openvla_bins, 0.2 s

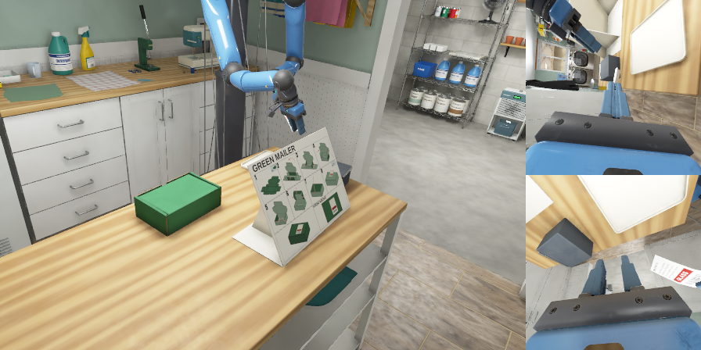R 141 -181 1451, 30 70 65, -58 -40 71, 30. L 107 -295 1630, 23 79 -56, -32 61 72, 0. Base. Camera 711, 8 -87 -48

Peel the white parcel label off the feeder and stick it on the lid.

128 128 128 128 128 128 81 128 128 128 128 128 128 0 129 104 146
